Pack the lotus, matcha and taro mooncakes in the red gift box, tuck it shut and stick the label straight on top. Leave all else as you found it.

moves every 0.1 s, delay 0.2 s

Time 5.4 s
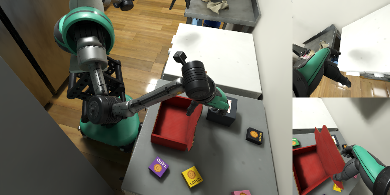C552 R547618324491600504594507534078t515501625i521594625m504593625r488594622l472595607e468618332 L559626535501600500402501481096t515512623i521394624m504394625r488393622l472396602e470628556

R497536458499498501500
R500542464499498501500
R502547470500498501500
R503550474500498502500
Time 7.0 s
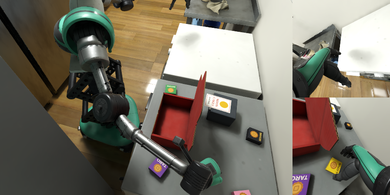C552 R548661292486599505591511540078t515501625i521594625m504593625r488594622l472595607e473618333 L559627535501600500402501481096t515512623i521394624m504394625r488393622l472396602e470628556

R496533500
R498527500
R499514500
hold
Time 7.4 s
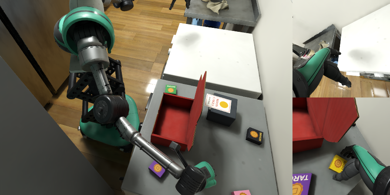C552 R546673293486599505591511540078t515501625i521594625m504593625r488594622l472595607e473622335 L559627535501600500402501481096t515512623i521394624m504394625r488393622l472396602e470628556

hold
Rt500503500i500495500m500495500r500495500l500497501
hold
Rt500503500i500495500m500495500r500495500l500497501
Rt500503500i500495500m500495500r500495500l500493501
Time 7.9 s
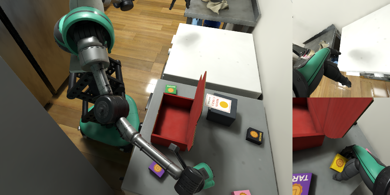C552 R546674293486599505591511540074t515502625i521591625m504591625r488591622l473593608e473623335 L559627535501600500402501481096t515512623i521394624m504394625r488393622l472396602e470628556

Rt500503500i500495500m500495500r500495500l500492501
Rt500503500i500495500m500495500r500495500l500494500
Rt500503500i500495500m500495500r500495500l500495500
Rt500504500i500495500m500495500r500495500l500495500
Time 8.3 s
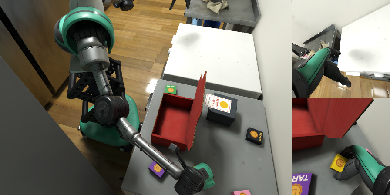C552 R546674293486599505591511540065t515505625i521585625m504585625r488586622l473585609e473623335 L559627535501600500402501481096t515512623i521394624m504394625r488393622l472396602e470628556

Rt500504500i500495500m500495500r500495500l500494500
Rt500504500i500495500m500495500r500495500l500495500
Rt500502500i500499500m500499500r500495500l500498500
Rt500508500i500498500r500499500
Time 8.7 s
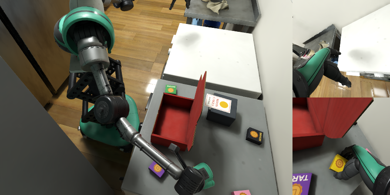C552 R546674293486599505591511540056t515508625i521579625m504579626r488579622l473577609e473623335 L559627535501600500402501481096t515512623i521394624m504394625r488393622l472396602e470628556

Rt500515499i500495499m500498499r500499500
Rt500516499i500494499m500497499
Rt500516498i500491499m500494499l500499500
Rr500497499l500498500
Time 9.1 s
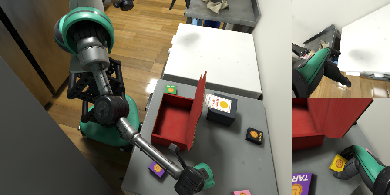C552 R546674293486599505591511540054t516510625i521579625m504579625r487578622l472576609e473623335 L559627535501600500402501481096t515512623i521394624m504394625r488393622l472396602e470628556

hold
Rt499515499
hold
R496489500500501499500
R490471499500503499500
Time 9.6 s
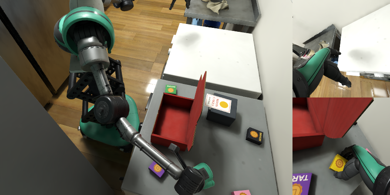C552 R546674293486599505591511540053t516510624i521578625m504578625r487578621l472574609e473623335 L559627535501600500402501481096t515512623i521394624m504394625r488393622l472396602e470628556

R478463500500506500500
R463469501500511500500
R452479503500514500500
R448481505501515501500
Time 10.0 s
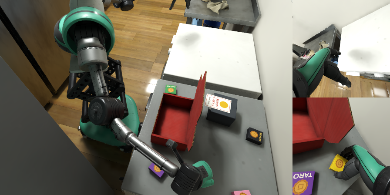C552 R540663293487599505593510535053t515510625i521578625m504578625r487578621l472574609e461626333 L559627535501600500402501481096t515512623i521394624m504394625r488393622l472396602e470628556

R453479513501512501500
R460476524500508501500
R471475535500504501500e469512510
R482476544501503501500e470504506
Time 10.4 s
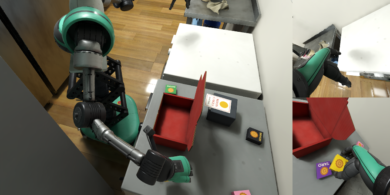C552 R520654296489599507598510516053t515510625i521578625m504578625r487578621l472574609e446637339 L559627535501600500402501481096t515512623i521394624m504394625r488393622l472396602e470628556

R494481549501505501500e472498504
R505488552501508501500e481501505
R514495552502511500500e491505506
R520500551502513500500
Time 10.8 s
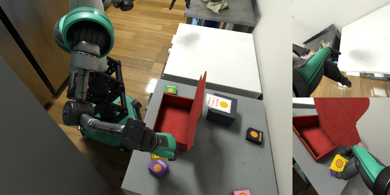C552 R514646311489599507599510511053t515510625i521578625m504578625r487578621l472574609e436638341 L559627535501600500402501481096t515512623i521394624m504394625r488393622l472396602e470628556

R525502550501514500500
R526504549501515500500
R526504548501515500500
R526504547500515499500
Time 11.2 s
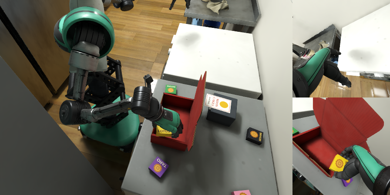C552 R523646335490599510599511491053t515510625i521578625m504578625r487578621l472574609e435640343 L559627535501600500402501481096t515512623i521394624m504394625r488393622l472396602e470628556

R521503537500512499500
R511502519
R503500504501502500500
hold
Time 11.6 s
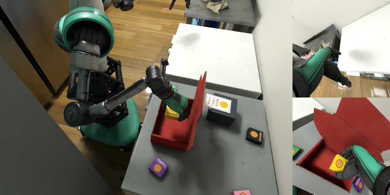C552 R533647352492599511596511473053t515510625i521578625m504578625r487578621l472574609e441639341 L559627535501600500402501481096t515512623i521394624m504394625r488393622l472396602e470628556

R499499499
R499508500
R499524499
R499536499
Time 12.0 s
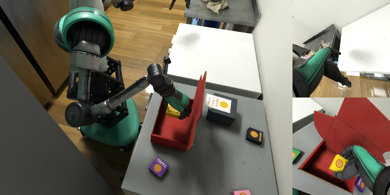C552 R533647352492599512595511472053t515510625i521578625m504578625r487578621l472574609e441639340 L559626535501600500402501481096t515512623i521394624m504394625r488393622l472396602e470628557

R499538498
R499533499
R499528499
R500525500
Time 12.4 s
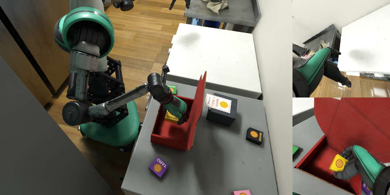C552 R532661352492599512595511472053t515510625i521578625m504578625r487578621l472574609e434643345 L559627535501600500402501481096t515512623i521394624m504394625r488393622l472396602e470628557

R500524500499500500500
R500519500t499508500i500496500m500498500r500499500
Rt499500500i500499500m500499500r500499500
Rt500499500i500501500m500501500r500501500l500501500
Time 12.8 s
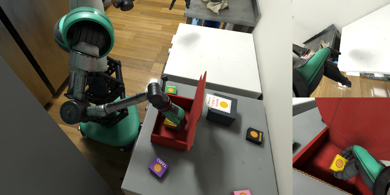C552 R532672352492599512595511472053t515510625i521578625m504578625r487578621l472574609e432645348 L559627535501600500402501481096t515512623i521394624m504394625r488393622l472396602e470628557

Rt500499500i500502500m500502500r500502500l500502500
Rt500499500i500503500m500503500r500503500l500503500
Rt500498500i500503500m500503500r500503500l500504500
Rt500496500i500507500m500507500r500508500l501507500
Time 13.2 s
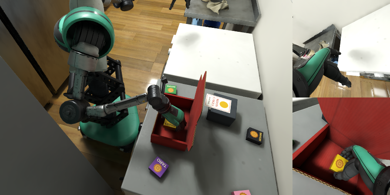C552 R532673352492599511595511472057t515507625i521579625m504579626r487579621l472575609e431645348 L559627535501600500402501481096t515512623i521394624m504394625r488393622l472396602e470628557

Rt500498500l500512500
Rt500501500
hold
R500499500
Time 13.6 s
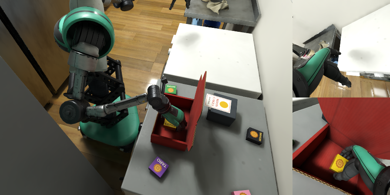C552 R532673352492599512595511472067t515504625i521586625m504587626r487587621l472588609e431645348 L559627535501600500402501481096t515512623i521394624m504394625r488393622l472396602e470628557

R500497500
hold
R500498500
hold
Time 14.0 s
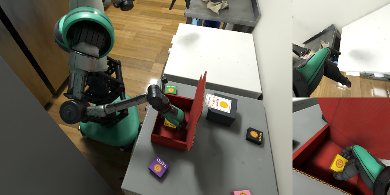C552 R532672352492599511595511472066t515506625i521587625m504587626r487587621l472590609e432645348 L559627535501600500402501481096t515512623i521394624m504394625r488393622l472396602e470628557

hold
R500478500
R500458502500499500500t500497500i500503500m500503500r500503500l500503499e512491488
R499452513500496499500t500494500i500506500m500506500r500506500l500505498e515489487
R499461526500491499500l500505498
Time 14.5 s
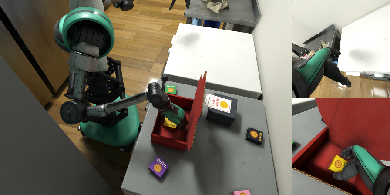C552 R533667352492599511595510472066t515506625i521587625m504587626r487588621l472590609e432644347 L559627535501600500402501481096t515512623i521394624m504394625r488393622l472396602e470628557

R501474540501486498500i500503500
R505486549501483498500
R509493552500482498500r500501500
R511494553500482498500
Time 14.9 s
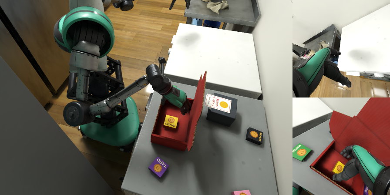C552 R533652366493599511599508490078t515500625i521593625m504593626r487593621l473594608e440640342 L559627535501600500402501481096t515512623i521394624m504394625r488393622l472396602e470628556

R512495553501482497500
R513495553501482497500
R513495553501482497500
R512495553501484497500
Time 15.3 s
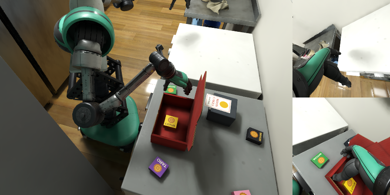C552 R538650388494599508599505515078t515500625i521593625m504593626r487594621l473594608e452636338 L559627535501600500402501481096t515512623i521394624m504394625r488393622l472396602e470628556

R510495553501486498500
R509494553502488498500
R507494553502490498500e541506519
R505495551501492498500
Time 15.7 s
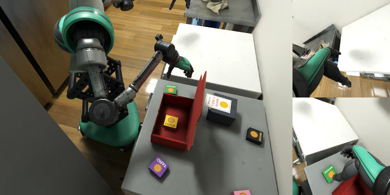C552 R542648410495600507593502536078t515500625i521593625m504593626r487594621l473594608e470629337 L559627535501600501402501481096t515512623i521394624m504394625r488393622l472396602e470628556

R503496534
hold
hold
R499500499
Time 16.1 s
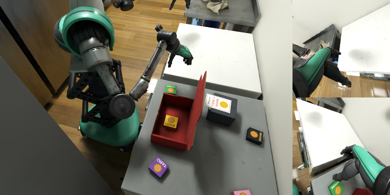C552 R544647424496600507591501542078t515500625i521593625m504593626r487594621l473594608e480633345 L559627535501600500402501481096t515512623i521394624m504394625r488393622l472396602e470628556

hold
B500501496
B501502488
B501503478
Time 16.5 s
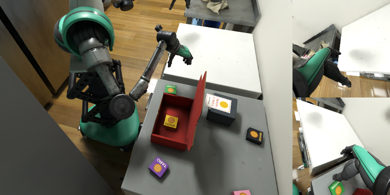C552 R544647424496600508591501542078t515500625i521593625m504593626r487594621l473594608e480633345 L559627535501600500402501482096t515512623i521394624m504394625r488393622l472396602e470628556

B502504469
B502506461
B503507453
B503508446
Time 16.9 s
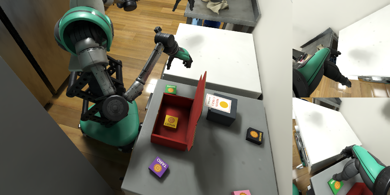C552 R541647416497600508594500534078t515500625i521593625m504593626r487594621l473594608e471633343 L566627525501600500401501490096t515512623i521394624m504394625r488393622l472396602e479628555

B504509439
B504510432
B504511426
B505511422
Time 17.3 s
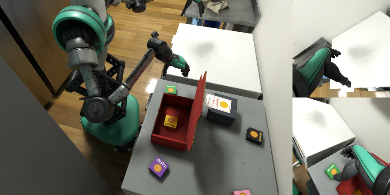C552 R535647401498600509598500518078t515500625i521593625m504593626r487594621l473594608e453633341 L578627505501600500400501507096t515512623i521394624m504394625r488393622l472396602e497628548

B505512419
B505512416
B505512414
B506512414
